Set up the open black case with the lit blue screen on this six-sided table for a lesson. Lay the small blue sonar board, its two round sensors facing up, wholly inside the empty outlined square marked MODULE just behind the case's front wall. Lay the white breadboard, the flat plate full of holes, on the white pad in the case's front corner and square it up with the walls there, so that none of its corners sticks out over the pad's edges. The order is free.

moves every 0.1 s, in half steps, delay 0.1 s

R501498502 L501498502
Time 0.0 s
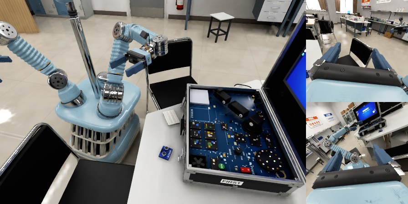C543 R350592397600507505503529404094e303586473 L464592392430507429430510571094e455597495

L509498499507494500500
L520498494519486500500
L528500492526480500500
L535500492528478499500
L540502492527476497500
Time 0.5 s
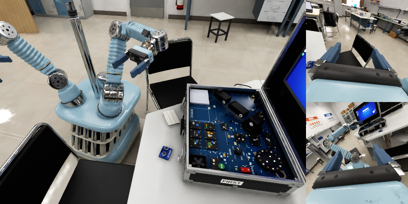C543 R350592397600507505503529404094e303586473 L468592391438517424422500563094e451594493

L541504491527476497500
L543506490527474497500
L546506490525474499483
L547508492524472497500
L551512492524472497500
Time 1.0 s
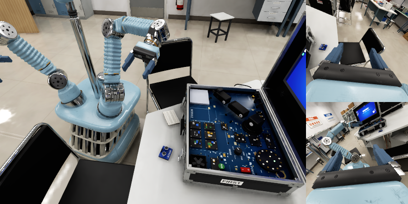C543 R350592397600507505502529404094e303586473 L480594388457538418410489542077e444588485

L555516489521472496500
L557520490520470494500
L559526492520468494500
L560532491519468493500
L562542490516468492500
